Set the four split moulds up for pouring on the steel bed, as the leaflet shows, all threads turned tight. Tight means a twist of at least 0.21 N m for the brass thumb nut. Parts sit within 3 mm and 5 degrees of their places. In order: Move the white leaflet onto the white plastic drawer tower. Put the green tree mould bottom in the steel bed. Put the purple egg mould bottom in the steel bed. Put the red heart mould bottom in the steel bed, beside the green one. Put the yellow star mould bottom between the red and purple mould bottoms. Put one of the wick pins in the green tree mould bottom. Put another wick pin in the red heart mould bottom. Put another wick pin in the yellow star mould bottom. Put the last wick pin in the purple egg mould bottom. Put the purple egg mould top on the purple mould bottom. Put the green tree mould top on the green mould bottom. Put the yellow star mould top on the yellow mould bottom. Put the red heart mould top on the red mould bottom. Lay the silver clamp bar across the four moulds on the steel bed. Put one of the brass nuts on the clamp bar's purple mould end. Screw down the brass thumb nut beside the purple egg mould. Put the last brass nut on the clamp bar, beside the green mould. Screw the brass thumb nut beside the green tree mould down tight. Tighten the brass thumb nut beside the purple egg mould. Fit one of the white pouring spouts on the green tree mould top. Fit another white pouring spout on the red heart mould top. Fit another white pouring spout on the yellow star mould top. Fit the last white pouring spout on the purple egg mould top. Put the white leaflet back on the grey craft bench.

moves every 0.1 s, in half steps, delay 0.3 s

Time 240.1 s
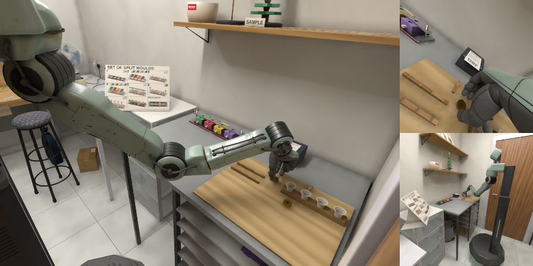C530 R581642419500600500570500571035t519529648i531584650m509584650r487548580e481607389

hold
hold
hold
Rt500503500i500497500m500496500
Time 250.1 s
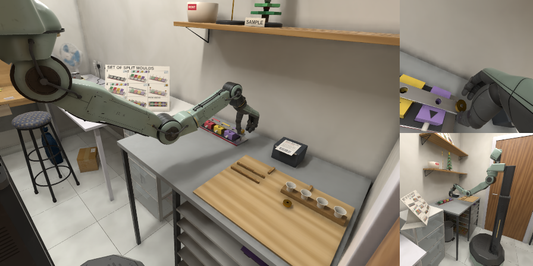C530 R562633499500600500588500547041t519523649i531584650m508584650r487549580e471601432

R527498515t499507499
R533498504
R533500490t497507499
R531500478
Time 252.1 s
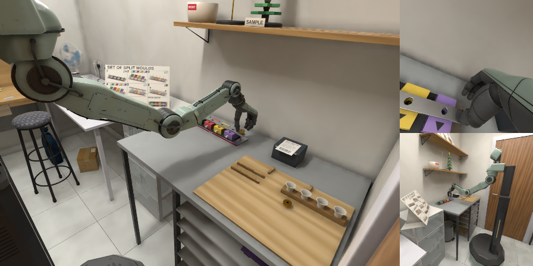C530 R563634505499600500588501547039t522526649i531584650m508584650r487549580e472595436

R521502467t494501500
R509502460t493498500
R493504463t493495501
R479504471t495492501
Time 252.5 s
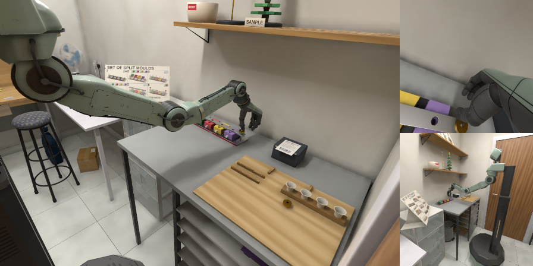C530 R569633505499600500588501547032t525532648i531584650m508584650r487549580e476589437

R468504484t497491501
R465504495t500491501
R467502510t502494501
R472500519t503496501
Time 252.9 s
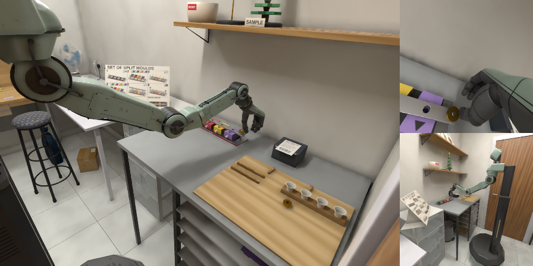C530 R569633497500600500589500547030t517535647i531584650m508584650r487549580e475595432

R482500529t504499501
R493502532t505501500
R506500531t504504500
R519500526t503505500
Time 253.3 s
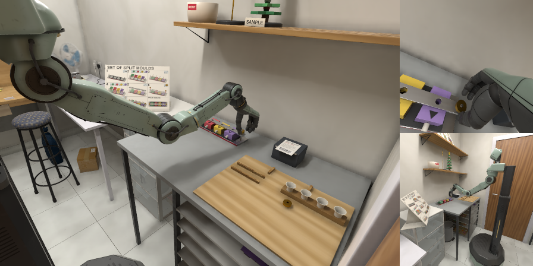C530 R562634499500600500588500547040t515524649i531584650m508584650r487549580e471600432

R527500515t501506500
R533498504t499506499
R533498490t497506499
R528500477t496504499
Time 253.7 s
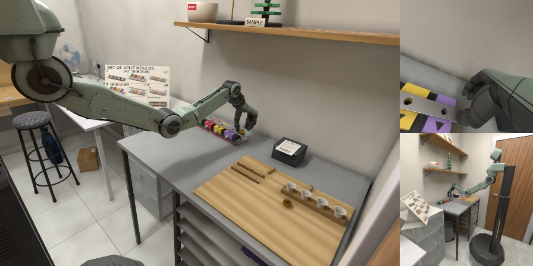C530 R563634505499600500588501547040t521524649i531584650m508584650r487549580e472595436

R520502466t494502499
R508504461t493498500
R493504463t493495500
R479504471t495492501
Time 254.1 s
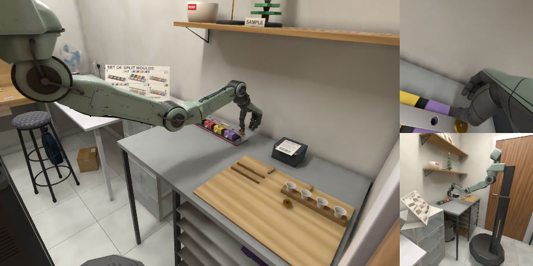C530 R569633505499600500588501547032t525532648i531584650m508584650r487549580e476589437

R468504484t497491501
R465504495t500491502
R468498509t502493501
R473494518t503497501
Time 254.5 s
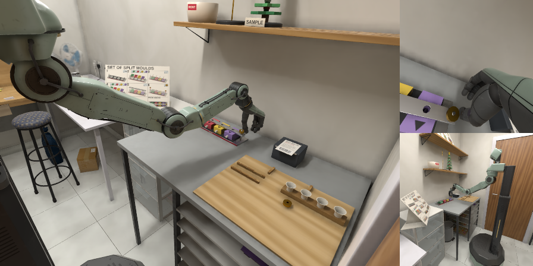C530 R569633497500600500589500547030t517534647i531584650m508584650r487549580e475595432

R483494514t504499500
Rt504502500
Rt504503500
Rt503504500
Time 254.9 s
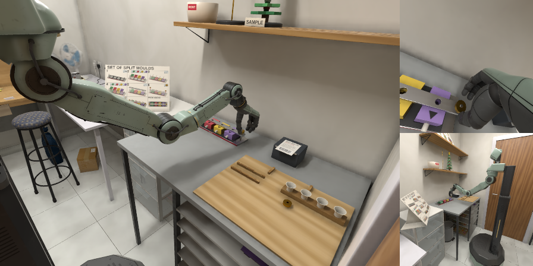C530 R563633499500600500588500547040t515524649i531584650m508584650r487549580e471600432

Rt502505500
Rt502505500
Rt501505500
Rt501506499
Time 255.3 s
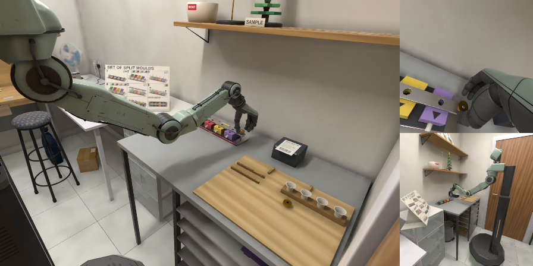C530 R562633499499600500588501547039t520525649i531584650m508584650r487549580e471600433

R501500502
R499504514t501506499
R500506528t500507499
R509504532
R520500530t500508499
R529500518
R535500505
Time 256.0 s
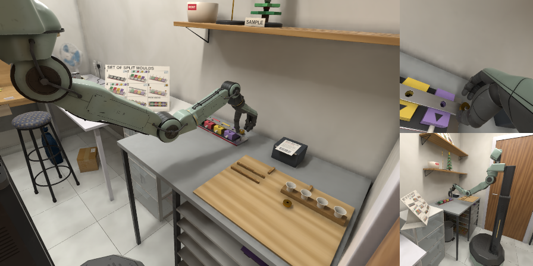C530 R561634502499600500588501547038t520526649i531584650m508584650r487549580e471599434

R533500490t497504499
R528500480
R518500471t495498500
R508502466t495496500
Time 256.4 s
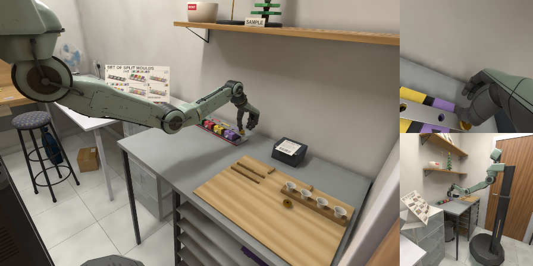C530 R566634506499600500588501547031t522533648i531584650m508584650r487549580e475591437

R494504466t496494500
R481502472t497492501
R471502482t499491501
R466502494t501490502
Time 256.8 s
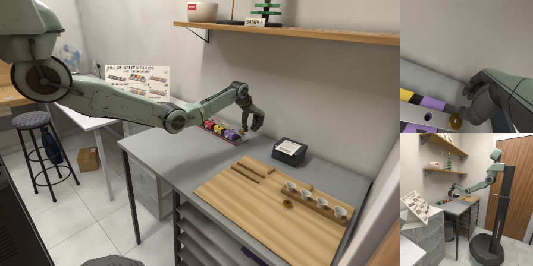C530 R571634501499600500588500547028t520537647i531584650m508584650r487549580e477591434

R467500510t503493501
R473500520t503496501
R482500529t504499501
R493500532
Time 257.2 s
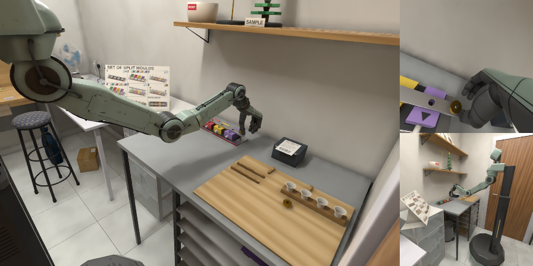C530 R566634496500600500588500547036t516528648i531584650m508584650r487549580e473599431

R506500531t503503500
R518500527t502504500
R526500517t501506499
R531498505t499506499
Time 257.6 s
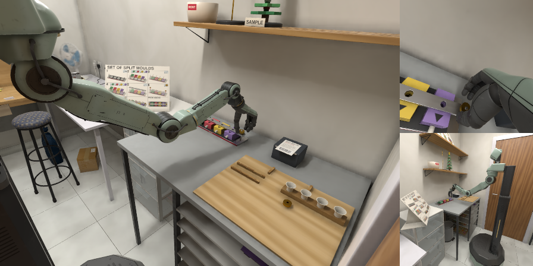C530 R561634502499600500588501547041t519523649i531584650m508584650r487549580e471599434

R533498493t497506499
R530500480t496504499
R522500466t494502499
R510502462t493499500
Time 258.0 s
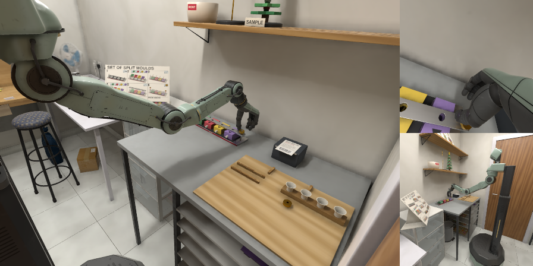C530 R566634506499600500588501547037t524527649i531584650m508584650r487549580e474592437

R494504462t493496501
R482504469t494493501
R471506482t497492501
R465504492t499491501
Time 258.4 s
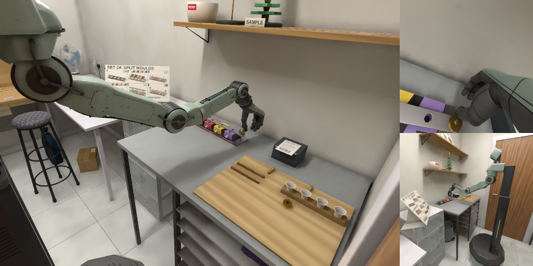C530 R571633501499600500589500546029t521535647i531584650m508584650r487549580e477591435

R466502506t502494501
R471500517t503496501
R479500528t504499501
R490500531t504502500
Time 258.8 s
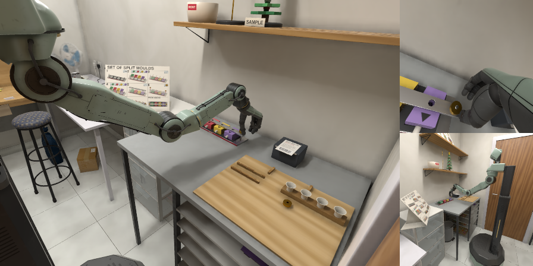C530 R566634497500600500588500547036t515529648i531584650m508584650r487549580e473599431

R504500530t504504500
R516500528t503505500
R527500519t502506499
R532500507t500506499
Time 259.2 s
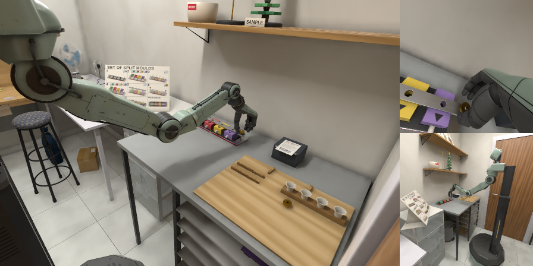C530 R561634502499600500588501547041t518523649i531584650m508584650r487549580e471599434

R533500493t498506499
R530500480t497504499
R523500468t495503499
R512502461t493499500
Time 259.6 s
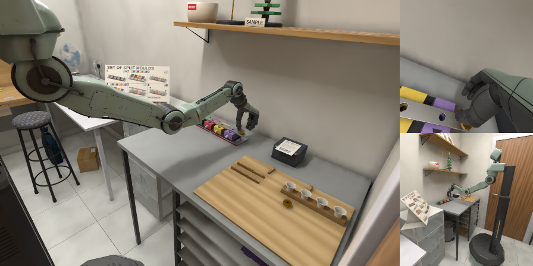C530 R566634506499600500588501547037t523527649i531584650m508584650r487549580e474592437

R497504463t493496501
R484504468t494493501
R470504480t496492501
R464504490t499491501
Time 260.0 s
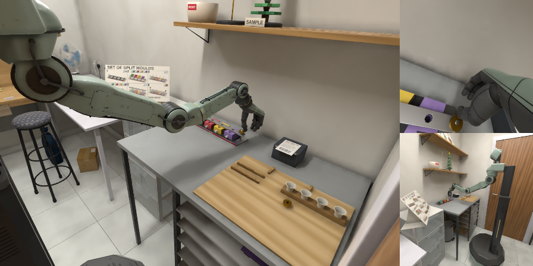C530 R571634502499600500589500547029t522536647i531584650m508584650r487549580e477591435

R465504504t501493501
R470502515t503496501
R477500527t504498501
R488500532t505501500
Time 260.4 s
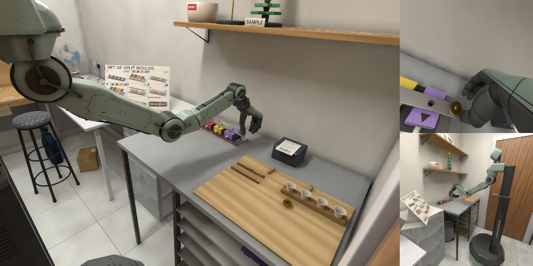C530 R566634497500600500588500547035t515529648i531584650m508584650r487549580e473599431

R502500531t505503500
R514500529t503505500
R525500520t502505500
R533500509t500505499
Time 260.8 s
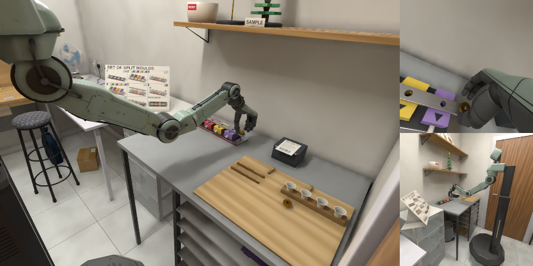C530 R561634502499600500588500547041t518523649i531584650m508584650r487549580e471599434

R534500494t499505499
R531502482t497504499
R523500471
R513502463t494500500
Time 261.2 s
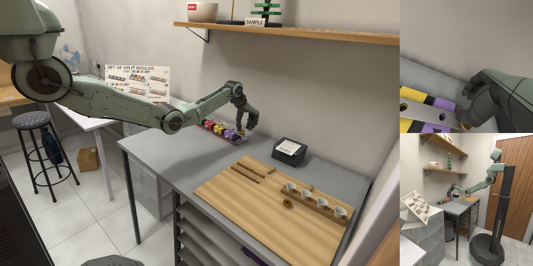C530 R566634506499600500588501547037t523527649i531584650m508584650r487549580e474592437

R499504459t493496500
R488504463t494494501
R491504475t496492501
R500504484t499492501
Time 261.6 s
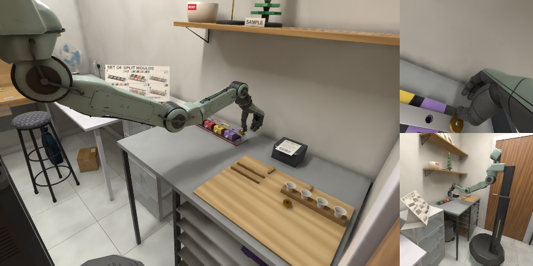C530 R571634502499600500589500547029t523535648i531584650m508584650r487549580e477590435

R506502490t502498500
hold
hold
Rt501501500
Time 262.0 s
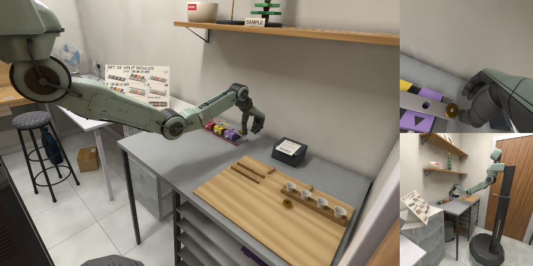C530 R570634496500600500588500547036t517528648i531584650m508584650r487549580e476595431

hold
hold
R501500478500504500500
R505498456500510500500
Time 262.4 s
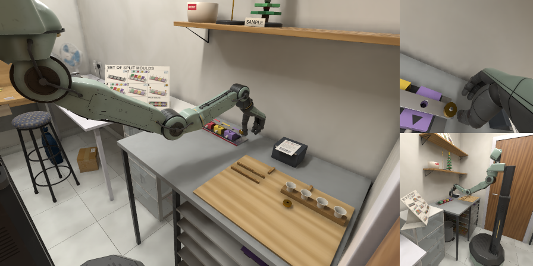C530 R570635496499600500588501547036t519528648i531584650m508584650r487549580e476595431

R508498429500514500500
R510498409500516500500
R512500392500520500500
R513498382498524501500
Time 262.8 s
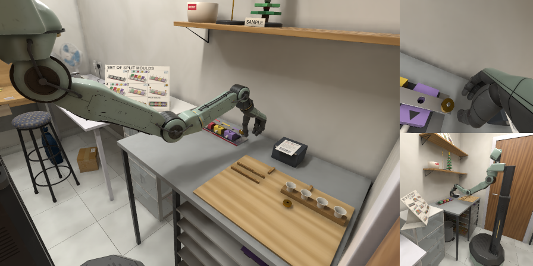C530 R571635491500600500590500544036t519529648i531584650m508584650r487549580e475598429

R514498379498524501500
R514498379498524501500
R513498377498524501500
R513498377498524501500
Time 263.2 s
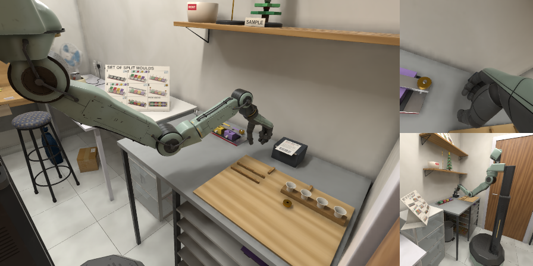C530 R573634468500600500596500530036t519529648i531584650m508584650r487549580e473606419

R513498377499524503500
R513496377498524501500
R513498377498524501500
R514498379498524501500
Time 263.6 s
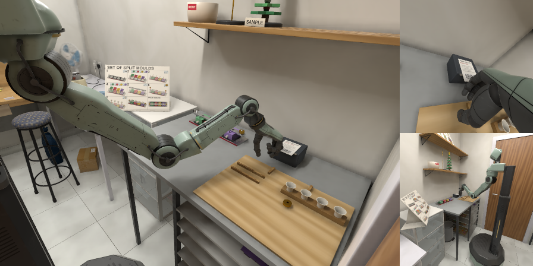C530 R576634442500600500599500512036t519529648i531584650m508584650r487549580e472612408

R514498379498524501500
R511498383498522501500
R510502397500520500500
R509504414499518498500
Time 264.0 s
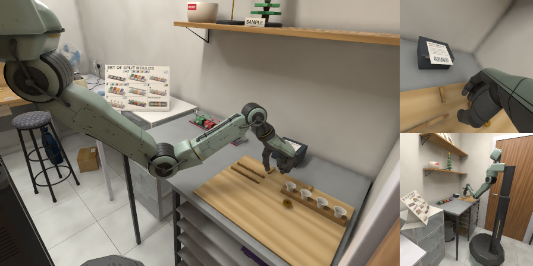C530 R579633415500600501600500494036t519529648i531584650m508584650r487549580e473614397

R506510439497512499500
R503512461498508501500
R502512480
R501510495
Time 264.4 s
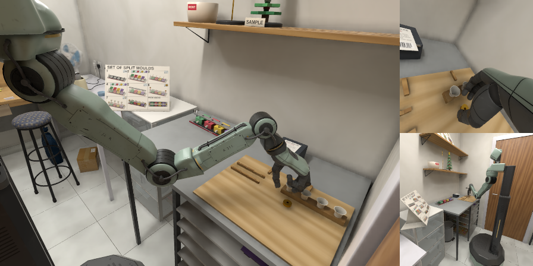C530 R581633392500600501598500478036t519529648i531584650m508584650r487549580e474614389

R500506500
hold
hold
hold
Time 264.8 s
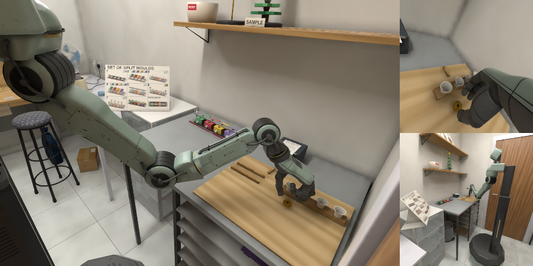C530 R582636386499600500597501475036t519529648i531584650m508584650r487549580e474614387

hold
R501518502
R504536502499500498500
R503540501
R501532502
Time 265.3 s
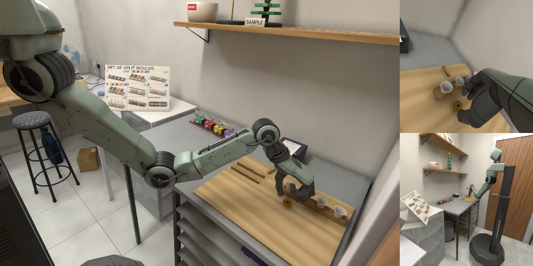C530 R582636386499600500597501475036t519529648i531584650m508584650r487549580e474615387

R500522500
R500514500
hold
R498502501
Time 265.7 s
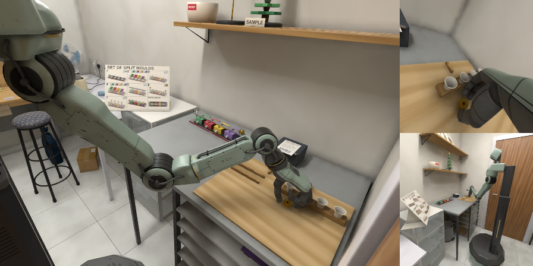C530 R582644387500600500597500475036t519529648i531584650m508584650r487549580e472617387

hold
hold
Rt500501500m500497499
Rt500504500i500496500m500494499
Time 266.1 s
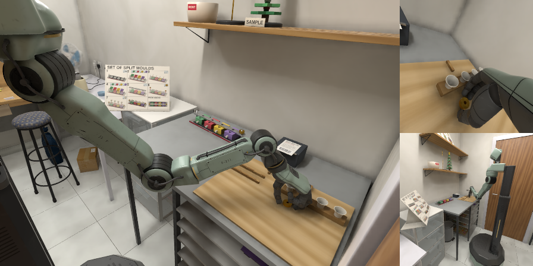C530 R582646387500600500597500475036t519529648i531584650m508584650r487549580e471617387

hold
Rt500504500i500496500m500496500
Rt500504500i500496500m500496500
Ri500496500m500496500
Rt500504500i500496500m500496500
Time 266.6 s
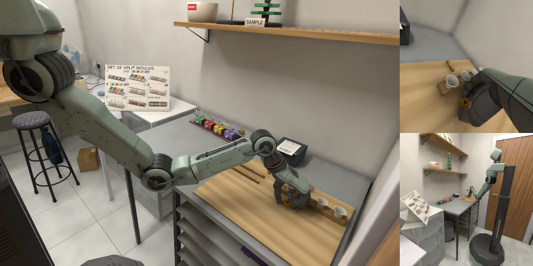C530 R582646387500600500597500475028t519532648i531580650m508578649r487549580e471617387

Rt500499500i500496500m500501500
Rt501504499i500499500m500498499
Rt501513497i499496499m500494498r500500497
Rt502521494i499493497m500491496r500500496
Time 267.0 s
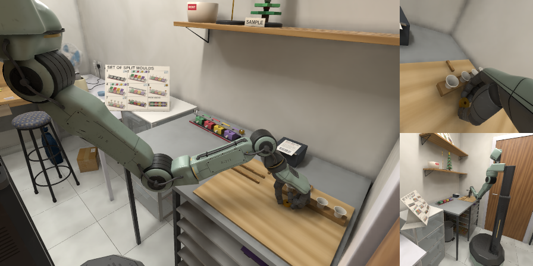C530 R582646387500600500597500475023t519533649i531576650m508575650r487549580e471617387

Rt501516496i499494498m500493498
R500496500500498500500t501516496i499492498m499492498r500500497
R496480505i499491498r500500497
R489460513500494500500m499491497r500500497
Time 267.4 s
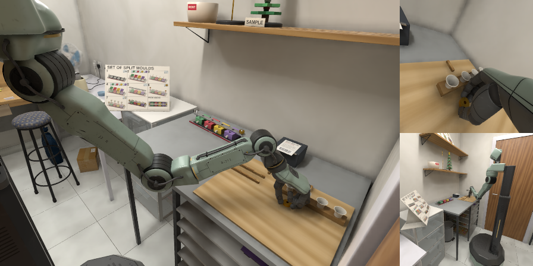C530 R582646387500600500597500475020t520536648i531576650m508575649r487549577e471617387

R473444537500484500500t501517495r500500497
R455438558500476500500t501518495i498490497m500491496r500501497
R438440577500468500500t501520494r500501497
R430442586501464502500t502522493i498489496m500490495r500501497
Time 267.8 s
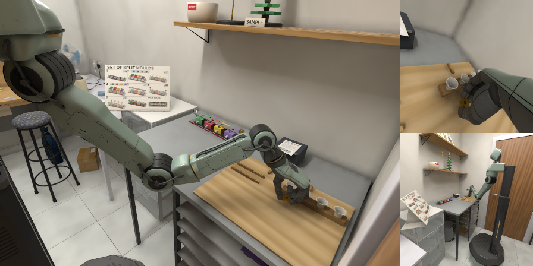C530 R581640389500600500598500479020t520536648i531576650m507574650r487549573e471617387

R426446591499462503500
R427448590499462503500r500501498
R435452583502464503500r500502499
R442460572502470503500
